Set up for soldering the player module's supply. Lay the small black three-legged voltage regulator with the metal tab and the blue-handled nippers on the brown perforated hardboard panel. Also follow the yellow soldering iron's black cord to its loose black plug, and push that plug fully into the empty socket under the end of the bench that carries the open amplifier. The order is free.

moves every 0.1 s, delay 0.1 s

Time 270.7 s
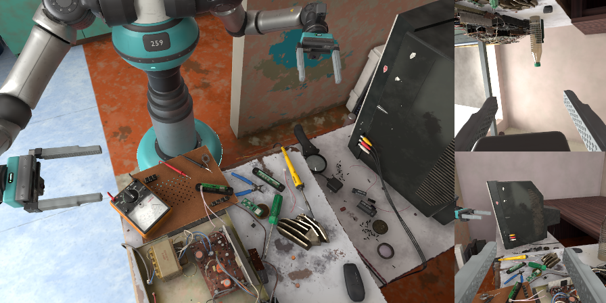C558 R445630320598507519518513403080e374653369 L561650396496507400600502496080e510675486

hold
Le501497504
Le501491510
Le502487514
L499501498500500502470e503488513
L498502490499500509500e505495505
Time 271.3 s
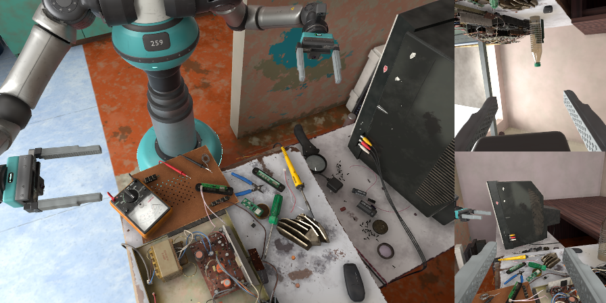C558 R445630320598507519518513403080e374652369 L561650396496507400600502496079e510672490

L496503482497501516500e506500498
L494504475496501522500e507503494
L493506471496501526500e508505492
L493506466496500531500e509507490
L492507463496499535500
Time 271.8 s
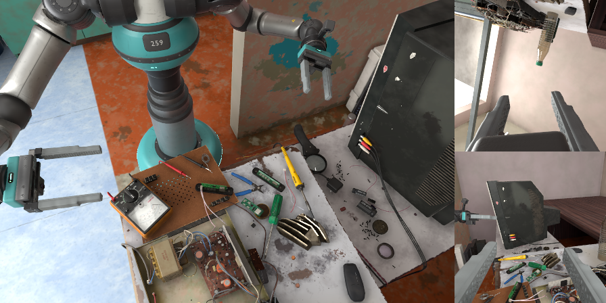C558 R445630320598507519518513403080e374652369 L558652384493500400592538494050e514672489

L491507463495499537500
L491507463495498538500
L491507463497498538500
L490508465498498538500
L491509469499497536500
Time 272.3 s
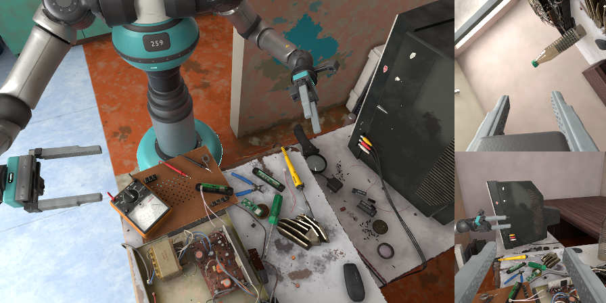C558 R445630319598507519518513403080e374653369 L553656364500490400548587491050e520675483

L491508471499497534500
L490508473500498532500e562460491
L491511475501497532500e556465479
L491514474503496532500e541478470
L489515472504496534500e529491464
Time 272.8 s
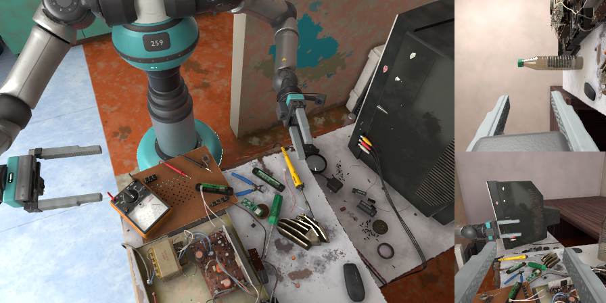C558 R445630320598507519518513403080e374652369 L548661348511493401489599492050e544661477

L487516471505495537500
L485517473507494538500
L483517475508494537500
L484517479510493536500
L485517482511490535500
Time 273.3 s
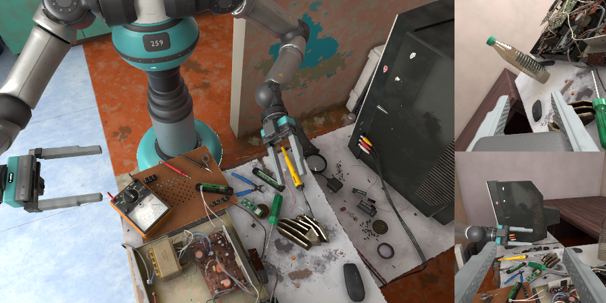C558 R445630320598507519518513402080e374653369 L540669334520514403430571496050e553663457

L486516486512488534500
L487515490512486533500
L488514495513484532500
L487512499514481530500e478516461
L486510503515479529500e475513457
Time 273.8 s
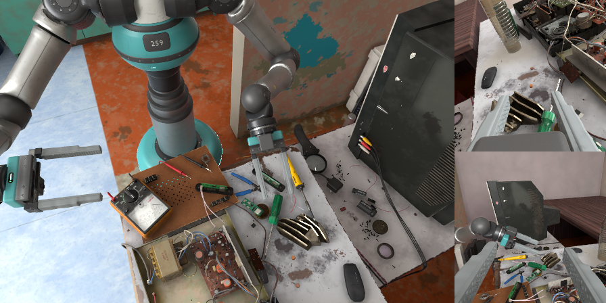C558 R445630320598507519518513403080e374653369 L533677328524548416403519483050e545673438

L484508507515477527500e471511455
L481506511516475524500e467507454
L480504513515476520500
L483501512512481513500
L486500508508487508500e496491477
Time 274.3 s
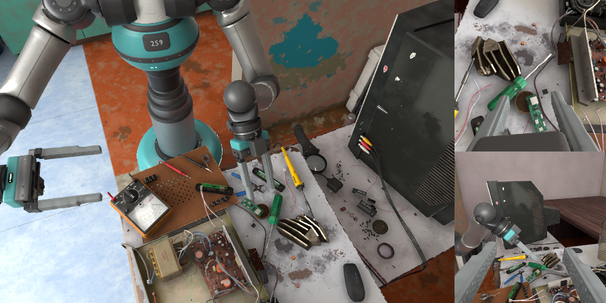C558 R445630319598507519518513403080e374652369 L523680333526579444418487444050e529677415

L488500507507489505500e532470482
L491502510508488505500e546457483
L493502512508487505500e541451482
L490501514509483505500e531445476
L489500517510478504500e522440472
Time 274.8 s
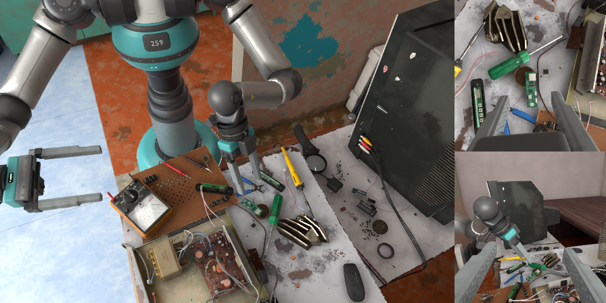C558 R445630320598507519518513403080e374652369 L517680337529588461435488425050e540662404

L491499519510474502500e510444472
L493498518508470500500e500450474
L495502516505470499500e496461480
L499515512503477498500e495478488
L501527507502485499500e497492495
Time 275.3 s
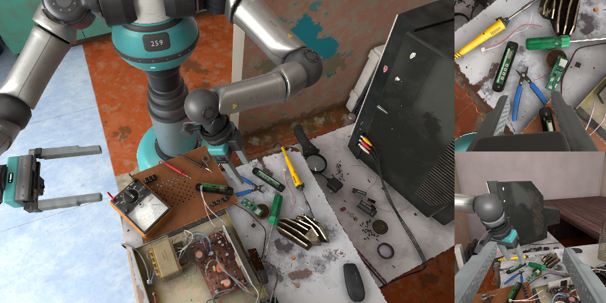C558 R445630320598507519518513403080e374652369 L513681346539591490479499402050e545634390

L503529503501492500500e500497499
L503522501e502498501
L502512500e502498501
Le501500501
hold
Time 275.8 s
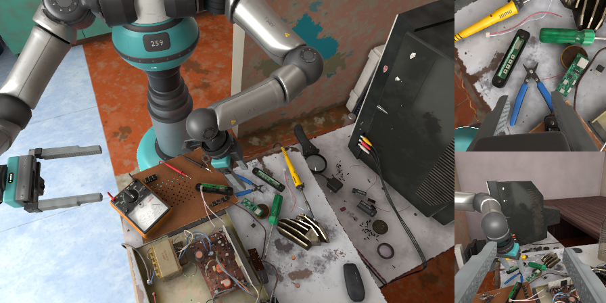C558 R445630320598507519518513403080e374653369 L514692347541591496489500401050e544632389

hold
hold
L501502500
L502504500e502494500
L503505499e501493499
L503504499e501496500
